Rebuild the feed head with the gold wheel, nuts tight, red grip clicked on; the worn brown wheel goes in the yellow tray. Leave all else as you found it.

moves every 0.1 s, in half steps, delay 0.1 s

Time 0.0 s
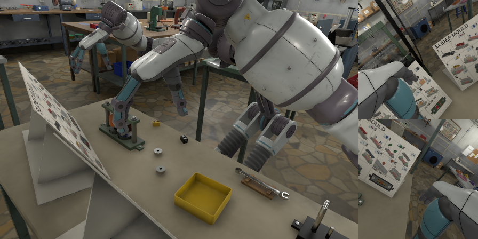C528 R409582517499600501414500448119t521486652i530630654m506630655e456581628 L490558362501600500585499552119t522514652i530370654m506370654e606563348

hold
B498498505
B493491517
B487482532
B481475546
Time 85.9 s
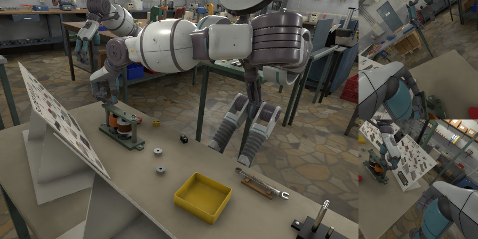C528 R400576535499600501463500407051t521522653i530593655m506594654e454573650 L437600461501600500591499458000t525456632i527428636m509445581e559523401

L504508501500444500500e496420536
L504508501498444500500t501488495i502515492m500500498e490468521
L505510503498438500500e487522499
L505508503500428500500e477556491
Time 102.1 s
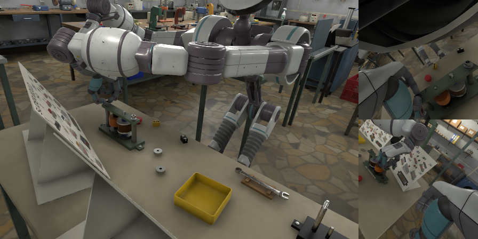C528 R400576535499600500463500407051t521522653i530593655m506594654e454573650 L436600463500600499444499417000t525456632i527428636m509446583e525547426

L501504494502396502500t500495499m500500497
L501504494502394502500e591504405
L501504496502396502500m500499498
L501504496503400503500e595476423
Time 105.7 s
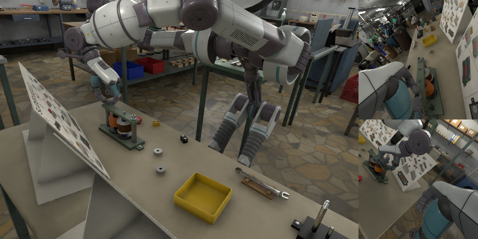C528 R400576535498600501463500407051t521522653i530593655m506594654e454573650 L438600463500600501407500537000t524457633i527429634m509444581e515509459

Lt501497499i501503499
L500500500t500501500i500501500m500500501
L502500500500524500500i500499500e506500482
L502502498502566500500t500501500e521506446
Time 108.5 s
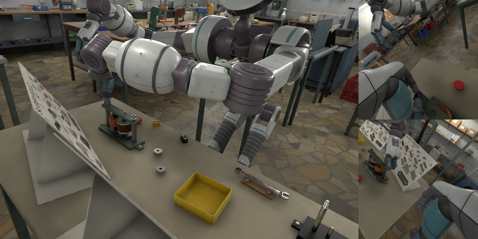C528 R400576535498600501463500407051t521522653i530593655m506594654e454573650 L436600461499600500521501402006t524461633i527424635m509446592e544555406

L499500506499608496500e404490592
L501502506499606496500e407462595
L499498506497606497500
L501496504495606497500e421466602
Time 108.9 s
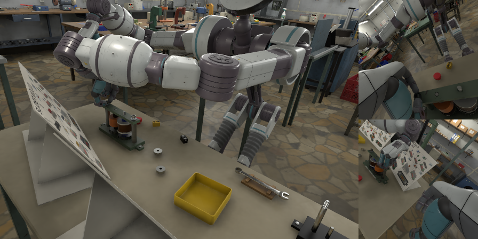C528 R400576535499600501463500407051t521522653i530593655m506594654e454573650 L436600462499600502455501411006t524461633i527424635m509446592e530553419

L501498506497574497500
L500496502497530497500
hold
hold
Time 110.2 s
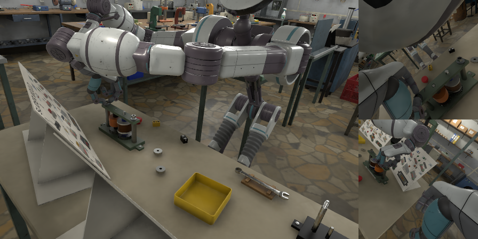C528 R400576535498600501463500407051t521522653i530593655m506594654e454573650 L437600463500600501421501438000t524457632i527427635m509446591e520547434

L500500500i500503499m500500496
L500500500500496500500m500500496e503488497
L500500498500466500500m500500496e519490473
L500502498498426500500m500500496
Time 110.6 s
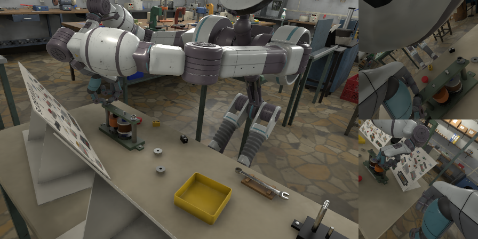C528 R400576535499600501463500407051t521522653i530593655m506594654e454573650 L437600463500600500424500435000t524457632i527428635m509446585e521546432

L499504494500402500500t501496499i501504498m500500496
L499502494502394502500i501504498m500499497
L501502494503390503500t501495499i501505498m500499498e594502399
L501502496503388503500m500499498
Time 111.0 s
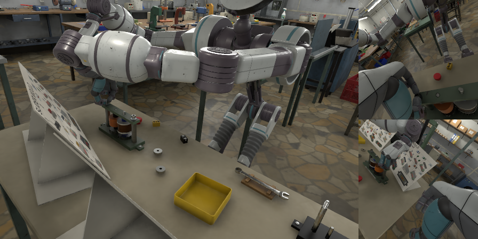C528 R400576535499600500463500407051t521522653i530593655m506594654e454573650 L436600462501600498484499401000t524456632i527428635m509446580e537548413

L503502495503394503500m500499498e600476418
L503502495503404503500e588460437
L503502497503414503500e568442458
L503502497503422505500
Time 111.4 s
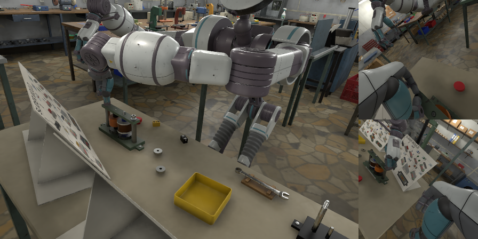C528 R400576535499600500463500407051t521522653i530593655m506594654e454573650 L437600461502600499555498417000t524456632i527428635m509444578e553538401

L503504497503428505500e542418488
L504504499503434503500
L504504499500440502500
L504504499498442502500e505402532
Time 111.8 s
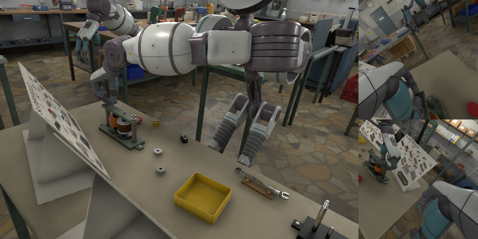C528 R400576535499600501463500407051t521522653i530593655m506594654e454573650 L437600461501600501589499455000t524456632i527428635m509444578e559520401

L504504499498442502500
L504504499500442502500e495454524
L504504499500438500500e492512500
L504504499498430500500e481558488
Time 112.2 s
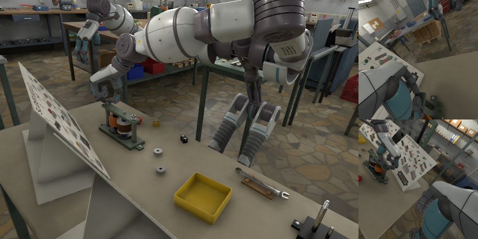C528 R400576536499600501463500407051t521522653i530593655m506594654e454573650 L437600461501600501600499496000t524455632i527427635m509444578e558510406

L502504500498422500500e468572493
L502504502498410500500
L503502503496400501500
L503502503496392499500e418486572
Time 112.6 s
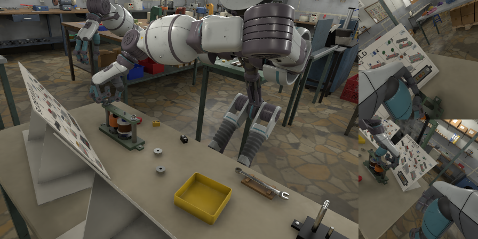C528 R400576535498600501463500407051t521522653i530593655m506594654e454573650 L438600461501600502584498554000t524455632i527428635m509444578e549518409

L501504504496388499500e414490581
L501502504496388499500e409520580
L499502504495388497500e415580560
L499502504497388497500
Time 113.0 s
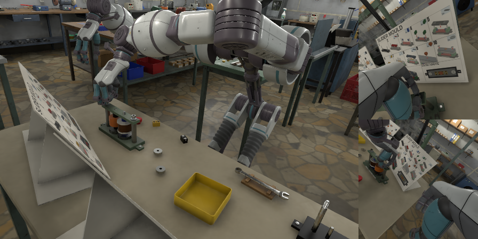C528 R400576535498600501463500407051t521522653i530593655m506594654e454573650 L438600462499600502529498596000t524456632i527428635m509444578e536519420

L499504504497386497500t502495499i501507497e428560572
L499504506497384497500e438500586
L499504504497388497500t501498500i500503499m500500502e450466587
L498504502497418497500t501498500m500501503e466472565
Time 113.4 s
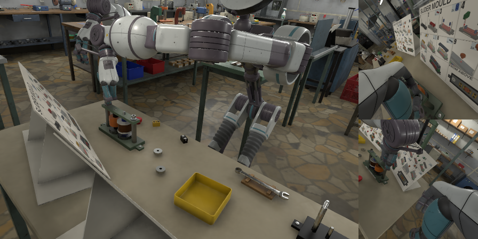C528 R400576535498600501463500407051t521522653i530593655m506594654e454573650 L438599462499600501440498580000t525456633i527429635m509444578e520527438

L498504500499450496500m500501504e480490539
L498506502502468498500e487468540
L500506502502472498500e486426567
L500504502500472498500e488414583
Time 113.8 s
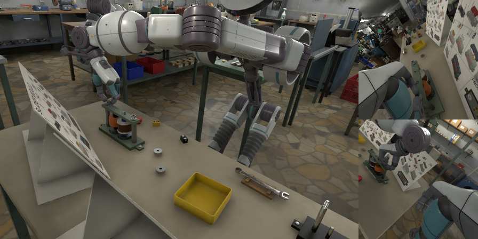C528 R400576535499600501463500407051t521522653i530593655m506594654e454573650 L438600463500600501416500554000t525456633i527429635m509445582e518523444

L498502500500472500500t501496499i501504498e487436579
L498502498500480500500e495464550
Lt501495499i501505498m500499499
Lt501494498i501506497m500499498
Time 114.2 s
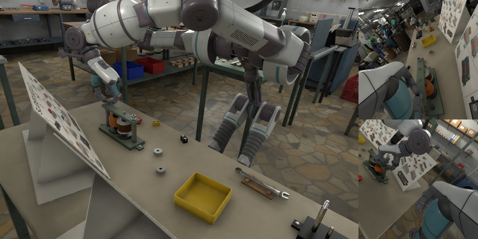C528 R400576536499600501463500407051t521522653i530593655m506594654e454573650 L438600463500600500407500537000t525457633i527429635m509445583e516509459

hold
Lt501495499i501505498m500500498
Lt500498499i500502499m500500499
L500502500t500501500i500500501m500500501
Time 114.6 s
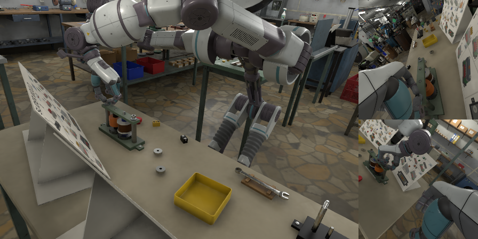C528 R400576535498600501463500407051t521522653i530593655m506594654e454573650 L438599463500600501407500537000t525456633i527429635m509444580e516509459

Li500499500
Lt500501500i500499500
Lt500501500i500499499
Lt501502500i500498500
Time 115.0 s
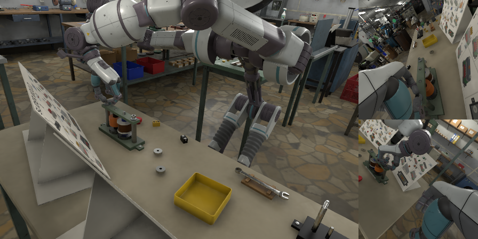C528 R400576535498600501463500407051t521522653i530593655m506594654e454573650 L438600463500600501407500537002t525458633i527428635m509444581e515509459

Lt501503500i500497500
hold
Lt499501500m500501504
Li499499500m500501507
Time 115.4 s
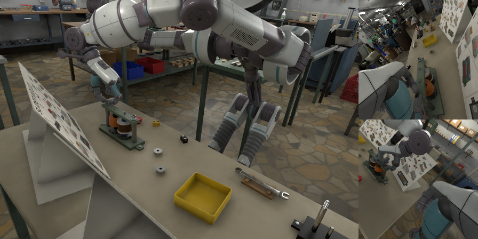C528 R400576535499600501463500407051t521522653i530593655m506594654e454573650 L438600463501600501407500537006t525461633i527424635m509444581e515509459

L502500500500532500500m500501508e507500478
L502502498500576500500m500500506e525508437
L503500497502602500500m500500504e537522403
L503498497502608502500m500500503e542540388
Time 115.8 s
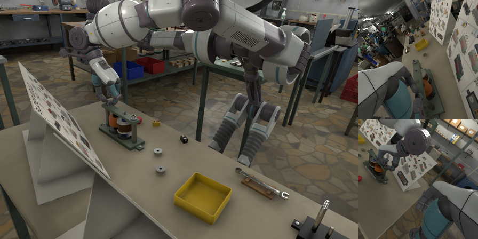C528 R400576535499600501463500407051t521522653i530593655m506594654e454573650 L438600463501600501420501560006t524461633i526424635m509446590e518510454

L502498498501610504500e549558380
L500500498501610504500e556580377
L499498496501608504500e563558391
L499500496500608502500e571530406
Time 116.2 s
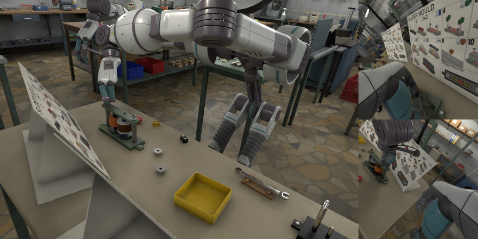C528 R400576535498600500463500407051t521522653i530593655m506594654e454573650 L438600462501600501497499600006t524461633i526424635m509446593e531524424

L500496498500610502500
L502500498501610504500
L499500496503608503500
L499500496502606502500e584526428
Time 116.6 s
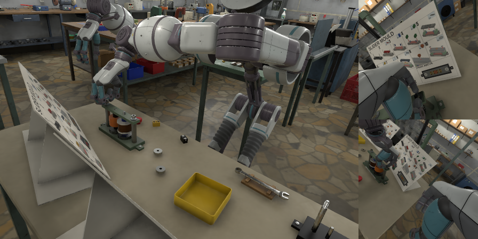C528 R400576535498600500463500407051t521522653i530593655m506594654e454573650 L438600462502600500562499578006t524461633i526424635m509446593e543526412

L497500497502600502500
L497498497505590503500e559530454
L498498498505580503500
L497498497505574503500
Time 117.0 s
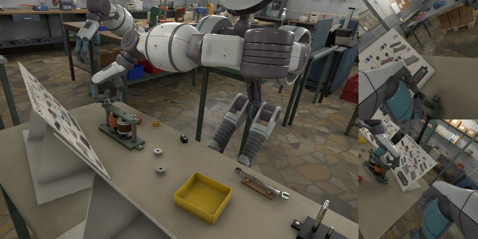C528 R400576535498600500463500407051t521522653i530593655m506594654e454573650 L438600461501600499600499510006t524461633i526424635m509446593e558532398

L498502498504572501500
L497500497502570502500
L498502498502568500500e495546497
L498502500502568500500e483540506
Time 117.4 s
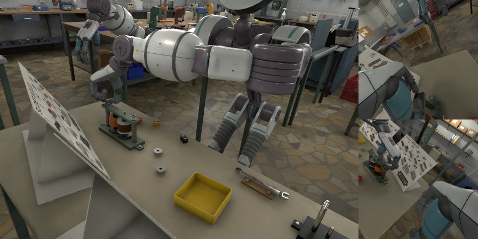C528 R400576535498600501463500407051t521522653i530593655m506594654e454573650 L437600461500600500593500464006t524461633i526424635m509446593e560540396

L497500503502568500500
L496498501502572500500e458550524
L498502500502578498500
L497500503502584498500
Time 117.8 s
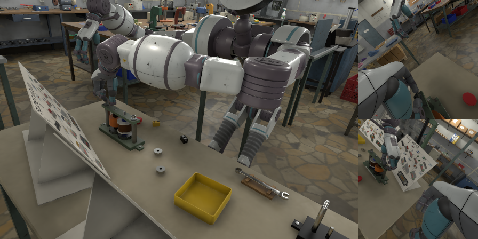C528 R400576535498600501463500407051t521522653i530593655m506594654e454572650 L437600461500600500559500419006t524461633i526424635m509446593e552551400

L497504505500594498500e418528562
L497500505500604498500
L499500506499608496500e402492592
L499500506499608496500e404462600
